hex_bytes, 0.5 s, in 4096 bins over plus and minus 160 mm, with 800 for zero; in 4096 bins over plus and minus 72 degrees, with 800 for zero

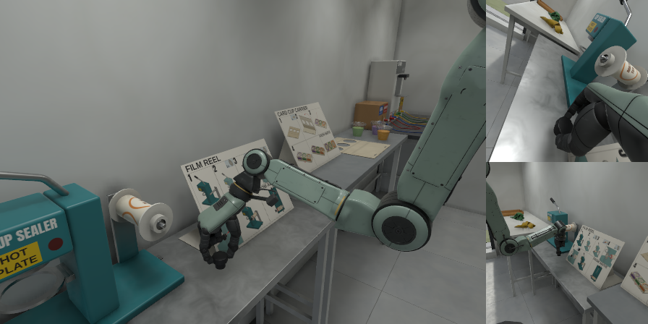R -67 470 635, 0 100 0, -92 0 -38, 21, tips 19 28 149, 20 82 150, 8 54 76, -14 51 68. Base. Camera 1297, 0 32 95, 100 1 0

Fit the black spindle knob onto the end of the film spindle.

84D95D78B7066F386CF3E800800800800800800800800800800800800800800800
